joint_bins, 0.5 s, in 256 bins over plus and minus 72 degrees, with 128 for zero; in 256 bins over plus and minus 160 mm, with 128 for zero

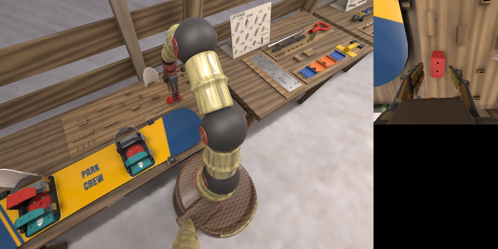R joints 16 21 32 82 1 45 -101, 616 -163 88, 0 1 -100, 100 -9 0, 70. Torso joints 220. Base. Camera 32 150 865, 38 -28 -88, -59 -81 0

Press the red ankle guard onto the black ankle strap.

129 130 128 126 128 129 127 135 128 128 128 128
